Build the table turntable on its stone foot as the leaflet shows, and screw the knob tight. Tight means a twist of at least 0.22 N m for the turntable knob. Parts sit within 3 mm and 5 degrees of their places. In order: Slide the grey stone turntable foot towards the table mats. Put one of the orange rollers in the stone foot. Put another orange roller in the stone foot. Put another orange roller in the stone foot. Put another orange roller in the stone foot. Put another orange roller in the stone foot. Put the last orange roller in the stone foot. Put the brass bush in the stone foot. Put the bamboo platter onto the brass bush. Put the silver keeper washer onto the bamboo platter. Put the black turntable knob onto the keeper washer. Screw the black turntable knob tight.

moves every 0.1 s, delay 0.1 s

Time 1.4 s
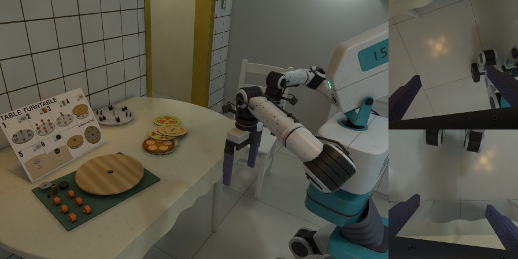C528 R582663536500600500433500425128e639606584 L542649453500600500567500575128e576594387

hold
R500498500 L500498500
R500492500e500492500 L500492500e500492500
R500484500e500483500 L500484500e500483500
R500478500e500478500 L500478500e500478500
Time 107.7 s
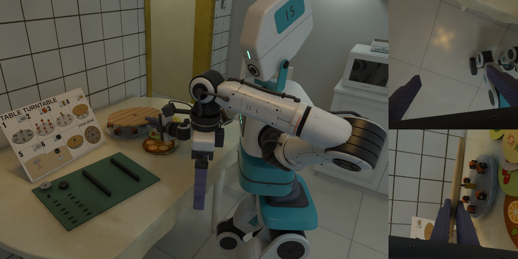C528 R445673595433515572509599489011e544666602 L508624401500600500507500600128e576570370

R468498516502516502500
R465497514502516502500
R463498513501515501500
R467501510501512501500
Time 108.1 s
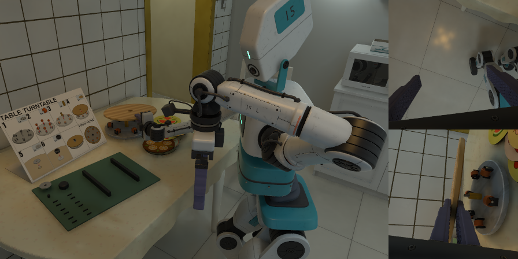C528 R431673602455514588505599487011e527666585 L508624401500600500507500600128e576570370

R474505506502509501500
R484509503502504501500
R493511501
R499508501
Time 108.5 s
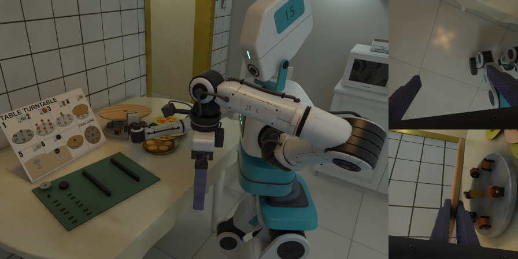C528 R421676604466514593504599486011e514659570 L508624401500600500507500600128e576570370

R500503500502500501500
hold
R500498499503500500500
hold
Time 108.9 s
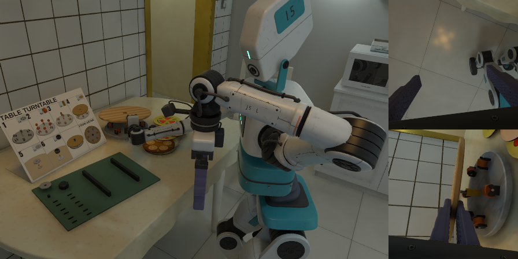C528 R421678604466514593504599486011e514660569 L508624401500600500507500600128e576570370

R501498500503500501500
R501498500503500501500
hold
R500498500
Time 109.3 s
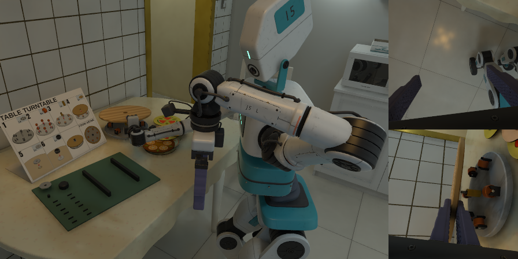C528 R421678604466513593504599488011e514660569 L508624401500600500507500600128e576570370

hold
hold
R501498500503500501500
R502498500
R502500500503500500500
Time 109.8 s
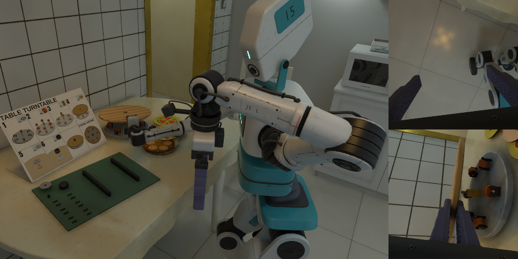C528 R421678605466512593504599489011e514660569 L508624401500600500507500600128e576570370

R501502501
R501505501
R501507500
R500508499
